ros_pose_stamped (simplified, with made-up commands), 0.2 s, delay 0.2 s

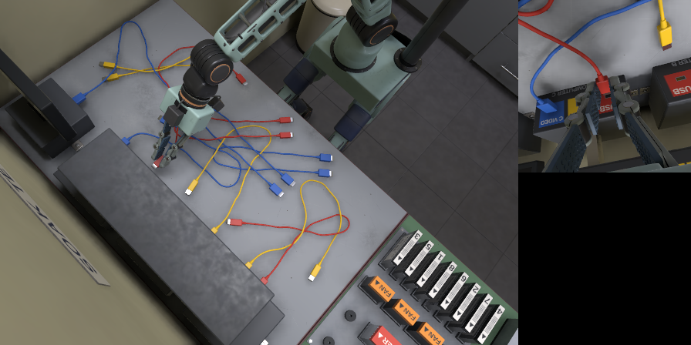R 696 -102 884, 58 1 -81, -1 100 0, 15. Base. Camera 851 229 1786, -31 -15 -94, -69 71 12
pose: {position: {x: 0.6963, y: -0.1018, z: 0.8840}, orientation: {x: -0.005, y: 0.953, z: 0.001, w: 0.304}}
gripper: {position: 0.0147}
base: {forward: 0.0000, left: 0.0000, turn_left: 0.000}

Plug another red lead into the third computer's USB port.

pose: {position: {x: 0.7091, y: -0.1021, z: 0.8745}, orientation: {x: -0.004, y: 0.952, z: 0.001, w: 0.306}}
gripper: {position: 0.0000}
